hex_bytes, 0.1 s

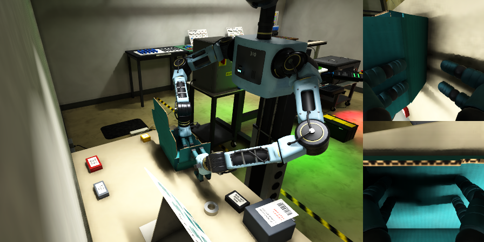R 8 673 1010, 0 100 0, 39 0 -92, 95, tips 19 -56 131, 19 56 131, -19 55 131, -19 -55 131. L 64 635 809, -29 62 72, 24 78 -58, 44, tips 18 30 114, 19 -30 114, -19 -30 114, -19 30 114. Base. Camera 689, 0 46 89, 100 1 0

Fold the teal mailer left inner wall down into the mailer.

8008008008008008002448008008008008008008008008008008008008007A08507F97FF7FF9C2800800800800800800800800800800800800800800800
